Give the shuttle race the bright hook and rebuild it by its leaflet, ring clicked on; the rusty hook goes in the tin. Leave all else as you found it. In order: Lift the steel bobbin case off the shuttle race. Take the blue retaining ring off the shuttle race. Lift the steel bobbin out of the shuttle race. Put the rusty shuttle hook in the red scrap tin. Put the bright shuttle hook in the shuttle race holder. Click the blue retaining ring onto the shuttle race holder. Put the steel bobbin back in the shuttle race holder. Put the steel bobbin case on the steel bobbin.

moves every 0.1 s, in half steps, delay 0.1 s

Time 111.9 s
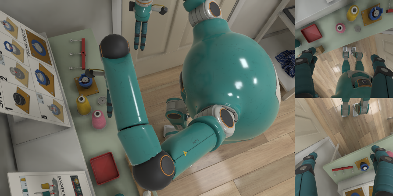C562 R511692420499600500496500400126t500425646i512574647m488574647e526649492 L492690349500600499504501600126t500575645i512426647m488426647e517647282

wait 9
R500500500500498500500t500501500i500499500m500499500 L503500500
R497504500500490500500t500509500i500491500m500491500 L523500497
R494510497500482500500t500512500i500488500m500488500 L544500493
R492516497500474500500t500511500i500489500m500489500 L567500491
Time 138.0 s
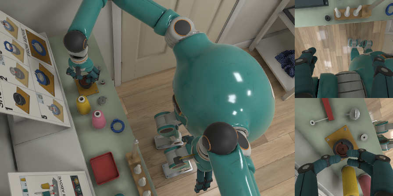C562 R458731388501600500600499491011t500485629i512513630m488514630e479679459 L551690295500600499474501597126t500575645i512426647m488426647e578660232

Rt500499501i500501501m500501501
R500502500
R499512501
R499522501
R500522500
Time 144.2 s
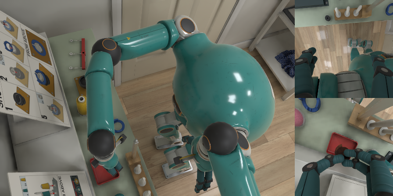C562 R485725301501600501574500433000t500492629i512508632m488502629e484671376 L552690295500600499474501597126t500575645i512426647m488426647e578660232

R496558499e491528503
R499540501e494514503
R499520499
R500506500
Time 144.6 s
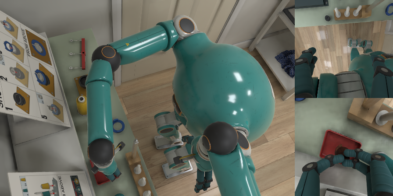C562 R484736300500600500574500433000t500492629i512508632m488502629e483677374 L551690295500600499474501597126t500575645i512426647m488426647e578660232

hold
hold
hold
hold
R490512504
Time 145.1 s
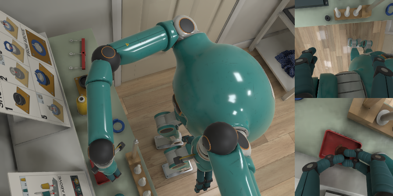C562 R484737300500600500574500433000t500492629i512508632m488502629e483677374 L551690295500600499474501597126t500575645i512426647m488426647e578660232

R482524510
R486528508
R494526503
R500520500
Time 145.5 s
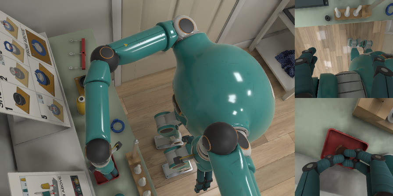C562 R482741301500600500574500433000t500492629i512508632m488502629e482680376 L551690295500600499474501597126t500575645i512426647m488426647e578660232

R501516499t500503498i500494497
Rt500501499i500498499m500499500
R500502500500502500500t500499500i500501500m500501500
Rt500498500i500503500m500503500
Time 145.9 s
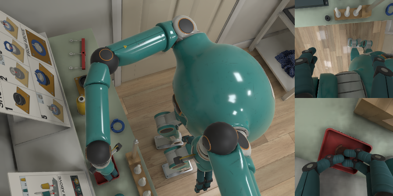C562 R482744301500600500574500433000t500492629i512508631m488502629e482682375 L551690295500600499474501597126t500575645i512426647m488426647e578660232

Rt500496500i500504500m500504500
Rt500495500i500505500m500506500
Ri500504500m500508501
Rt500497500
